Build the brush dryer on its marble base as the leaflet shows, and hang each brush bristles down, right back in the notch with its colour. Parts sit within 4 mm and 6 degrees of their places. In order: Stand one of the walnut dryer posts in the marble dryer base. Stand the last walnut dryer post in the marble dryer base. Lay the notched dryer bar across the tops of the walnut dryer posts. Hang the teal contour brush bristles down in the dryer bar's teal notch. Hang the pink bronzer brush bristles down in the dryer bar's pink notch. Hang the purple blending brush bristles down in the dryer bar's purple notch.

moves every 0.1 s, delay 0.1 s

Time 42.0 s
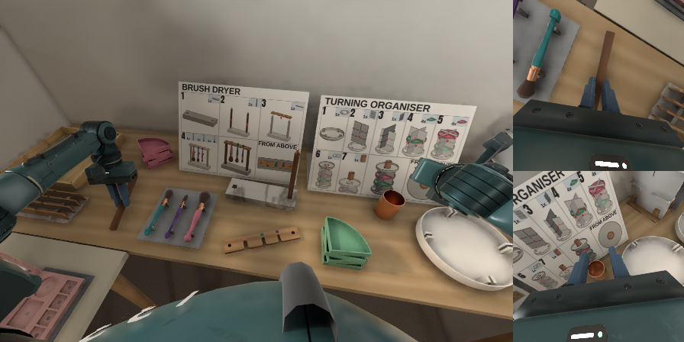C546 R604593337547558567582500443037e624573242 L399635347503594465400500490013e392572292 E510546

L509491502507501504500
L519482504513502509500
L524477504515502510500
L526477505516502509500
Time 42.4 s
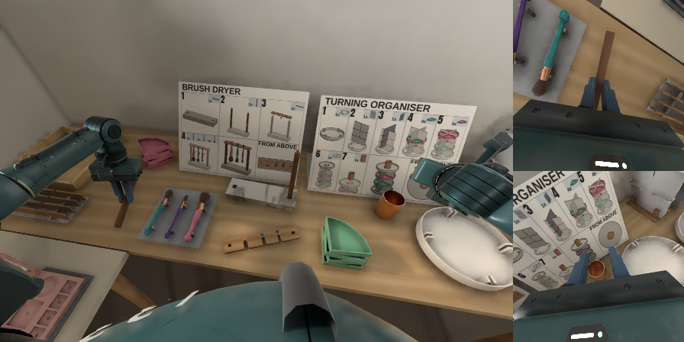C546 R604593337547558567582500443037e624573242 L406628349492598481401490492013e388571288 E510546

L527479504517502508500
L528479504517503508500e495495497
L531480504517503506500e498497500
L533481504518503505500e501501501
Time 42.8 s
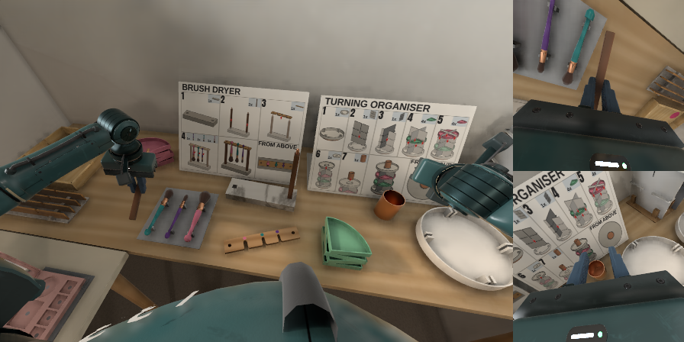C546 R604593337547558567582500443037e624573242 L419619351480598508402480492013e385569286 E510546

L535484503518503503500e503504502
L536486501518502502500
L538487500519502500500
L539489500519503499500
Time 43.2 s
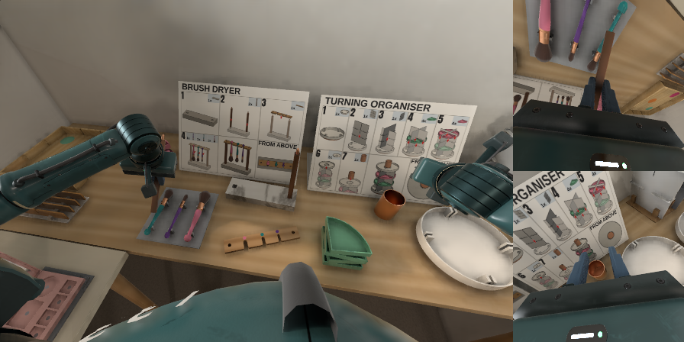C546 R604593337547558567582500443037e624573242 L435612352477591536403479489013e388571287 E510546

L540491499519503497500
L540493498518503496500
L539494497518503495500
L538494497518504495500
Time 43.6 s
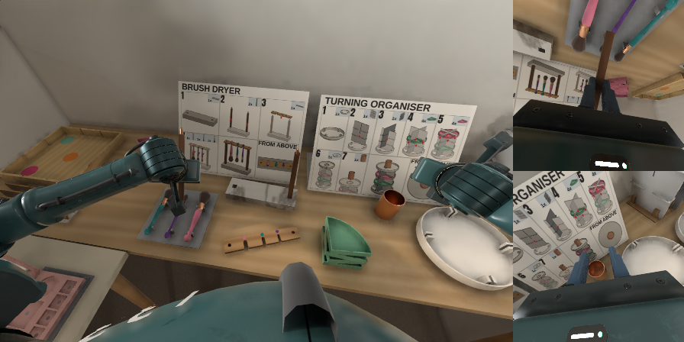C546 R604593337547558567582500443037e624573242 L452608351483578561401487489013e393578289 E510546

L536495497518505494500
L534496497518505493500e510513497
L530498498517506493500e506510495
L526499499516507493500
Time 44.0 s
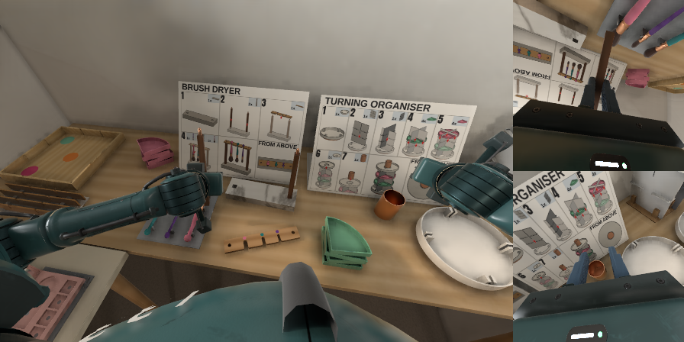C546 R604593337547558567582500443037e624573242 L467607350496559580400499495013e398584287 E510546

L521501501516508493500
L517502503516508493500
L513504504515509493500
L511505505515509492500
